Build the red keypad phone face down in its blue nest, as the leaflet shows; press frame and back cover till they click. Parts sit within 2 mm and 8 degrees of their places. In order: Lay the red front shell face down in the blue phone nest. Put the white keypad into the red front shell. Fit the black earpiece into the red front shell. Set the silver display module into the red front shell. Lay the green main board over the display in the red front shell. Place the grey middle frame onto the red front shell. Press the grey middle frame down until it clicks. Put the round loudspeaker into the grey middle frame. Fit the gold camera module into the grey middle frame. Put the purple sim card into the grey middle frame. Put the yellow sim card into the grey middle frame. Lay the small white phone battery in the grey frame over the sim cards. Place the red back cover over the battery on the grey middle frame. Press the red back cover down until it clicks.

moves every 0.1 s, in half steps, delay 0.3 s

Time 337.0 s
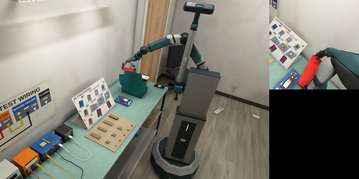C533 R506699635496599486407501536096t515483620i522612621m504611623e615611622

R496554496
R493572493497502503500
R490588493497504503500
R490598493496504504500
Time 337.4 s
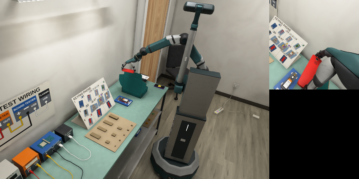C533 R506703635495599485407501537096t515483620i522612621m504611623e614612622

R490602493496504504500t501502501
R492604491496504504500
R492604491496504504500
R492604491496504504500
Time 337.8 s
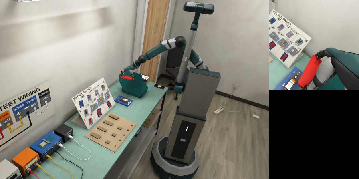C533 R504722633493598483408500539096t515483620i522612621m504611623e607619623

R490604493496506504500
R490604493496506504500
R490604493497504506500
R492600491497504506500
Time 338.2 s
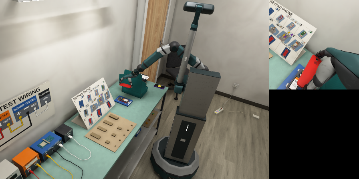C533 R501744631491598480409500542096t516482620i522611622m504611623e598631623

R494592494496504504500t499504501
R496582496497504503500
R499560499
R500540500
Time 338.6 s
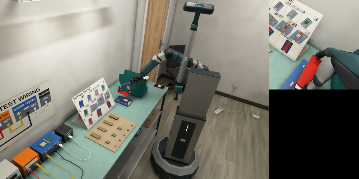C533 R499766629487597478410498544096t516482620i522611622m504611623e590646624

R500522500
R501512501
hold
hold
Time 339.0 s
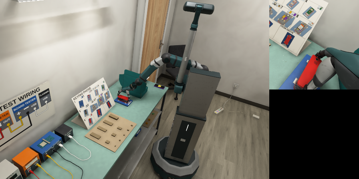C533 R498777629486596477411498545096t515483620i522611621m504611623e586658624

R500500500
hold
hold
R501508499499502501500
R501516499
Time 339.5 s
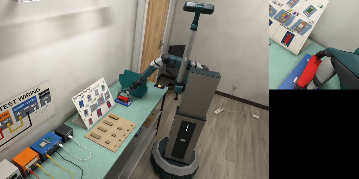C533 R499779629486596477411498545096t515483620i522611621m504611623e586659624

R501516499499502501500
R501512499
hold
hold
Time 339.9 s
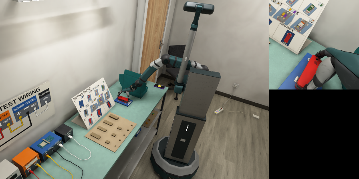C533 R499781629485596476411498546096t515483620i522611621m504611623e586661624

hold
hold
hold
R503500500501498499500
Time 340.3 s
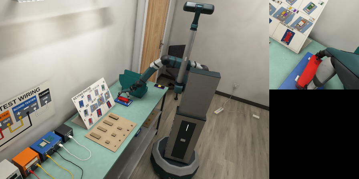C533 R499782629485596476412498547096t515483620i522611621m504611623e586662624

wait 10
R500500497
hold
hold
R500500500
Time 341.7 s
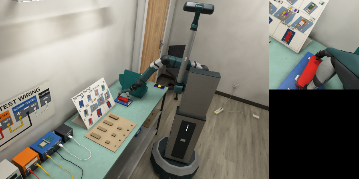C533 R499782629486596477411498546096t515483620i522611621m504611623e586662624

R500500500499502501500
hold
R500500500500500500500
hold
hold
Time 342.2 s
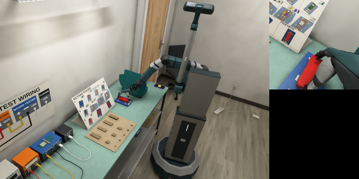C533 R499782629485596476411498546096t515483620i522611621m504611623e586662624

Rt499502501i500496502
Rt500501500i500499500m500499500
Rt500499499i500501499m500501499
Rt500497498i500503498m500504498
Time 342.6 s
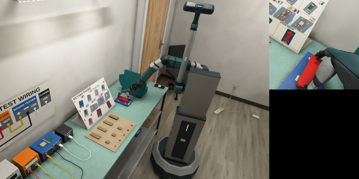C533 R499782629485596476411498546096t515483620i522611621m504611623e586662624

Rt500495497i500505496m500506496
Rt500494497i500506496
Rt499497499i499504498
Rt500499499i499501499
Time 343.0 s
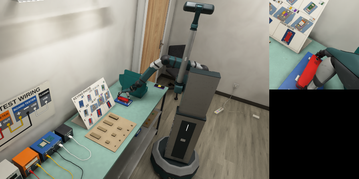C533 R499782629485596476411498546096t515481619i522613620m504614621e586662624

R501498499
R501490499i500499500
R500484500
R500480500
R500480500
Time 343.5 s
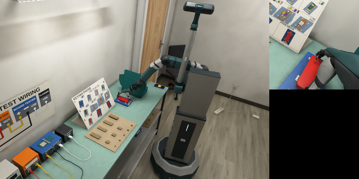C533 R499782629485596476411498546096t515477617i521617617m504617619e586662624

R500484500
R500490500
hold
hold
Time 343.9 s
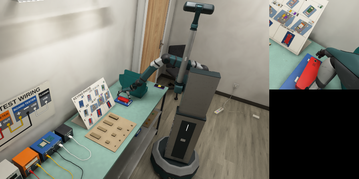C533 R499778629485596476411498546096t515477616i521617617m504618619e586659624

hold
Rt500508505i500489507m500488507
Rt500511507i500488507
Ri500486507m500488506
Rt500508504i500493503m500490502
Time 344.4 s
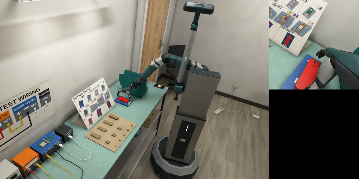C533 R499777629485596476411498546096t515477616i521617617m504618619e586658624

Rt500506502i500496501m500495500
Ri500495501m500496500
Rt500505502i500498501m500501500
Rt500505501i500498501m499500500
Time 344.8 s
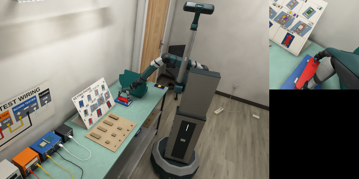C533 R499777629485596476411498546096t515487623i521604625m504604626e586658624

Rt500502501i500499500m500499500
Rt500502501i500498500
hold
hold
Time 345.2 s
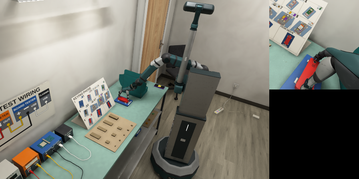C533 R499777629485596476411498546093t515493625i521601626m504601626e586658624

hold
hold
hold
hold
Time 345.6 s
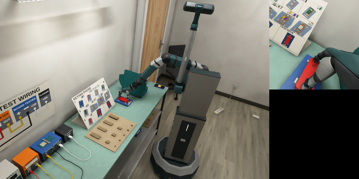C533 R499777629485596476411498546087t515495625i521595627m504600625e586658624

hold
R500504500
R500508500
R501510499
R501510499
R503514500
R501516499
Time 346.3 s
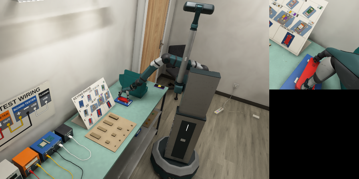C533 R499778629485596476411498546087t515495625i521595627m504600625e586659624

R501518499
R503522497
R503526497
R503528497
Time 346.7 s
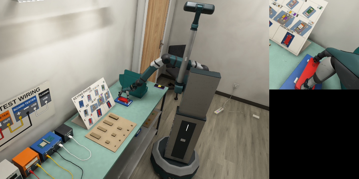C533 R498778629484596477411496546088t516494625i521595627m505599625e586659624

R503530494
R497502500499500499500
hold
hold
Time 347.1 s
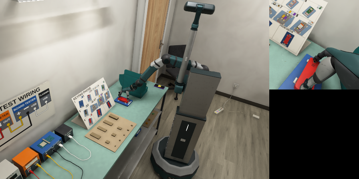C533 R498779629483596477411495546089t517493625i521595627m506598624e586660624

Ri500503499
hold
hold
R500494497
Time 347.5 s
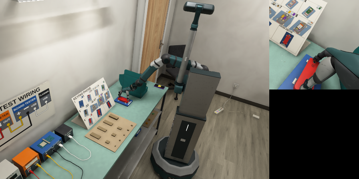C533 R498778630483596477411495546090t516492624i521595627m505599625e586660624

R500484497
R500474500
R503468503500500500500t500501500
R506466509500502500500
R504478507
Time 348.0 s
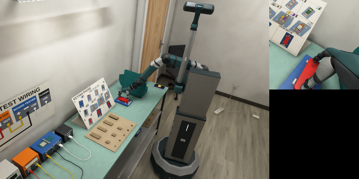C533 R498777630483596477411496546087t515494625i521593628m504600625e586658624

hold
R501500499
hold
hold
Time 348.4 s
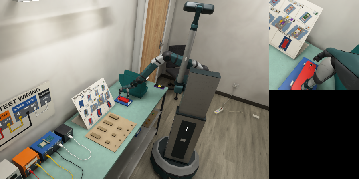C533 R499771631483596477412496547086t515495625i521593628m504600625e588653625

R501490501
R503476500
R520460497504496504500t500498500i500507498m500502500
R544450493508492509500t500491497i501514495m500508498
R572456491513488510500t500486494i501518493m500513496
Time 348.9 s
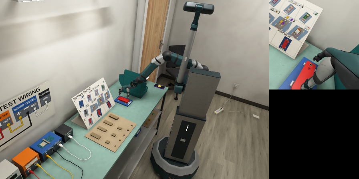C533 R499770631483596477412496547086t515495625i521593628m504600625e588652625

R594466487517486514500t500485494i501518493m500512496
R605474484518484516500t500491496i500515493
R608476484521484516500i500510495
R608476484521484516500i500507496
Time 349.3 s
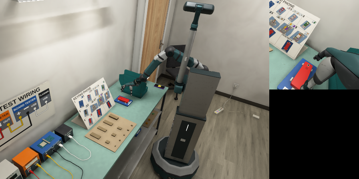C533 R507761630479596481410489542096t515489623i521602626m504607624e592641624

R608476484521486516500
R605478484521486516500
R599478484521488516500
R582482487518490513500
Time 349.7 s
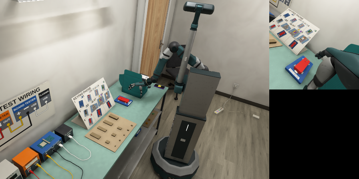C533 R529756628469595493408472529096t515480619i521612622m504614621e598630623

R564488491514492509500
R541494493508496506500
R524496496504498504500
R511498497
